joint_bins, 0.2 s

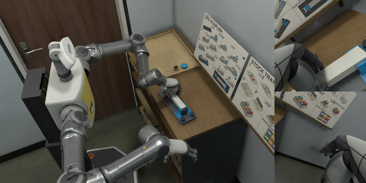R joints 50 104 -42 111 -91 58 -150, 532 -421 253, 0 0 -100, 100 -1 0, 104, tips 9 -10 133, 25 112 135, 7 113 135, -11 113 131. L joints 64 43 -75 125 37 -103 110, 592 103 72, 0 0 -100, -93 -36 0, 27, tips 15 -27 134, 26 -70 136, 8 -71 135, -11 -46 60. Torso joints 713. Base. Camera 442 -1109 1428, -3 69 -72, 99 -9 -13

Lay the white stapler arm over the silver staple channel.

128 128 128 128 128 128 128 255 128 128 128 128 128 128 128 128 128 128 128 128 128 127 128 127 128 128 128 30 129 128 128 128 128 128 128 128 128 128 128 128 128 128 128 128
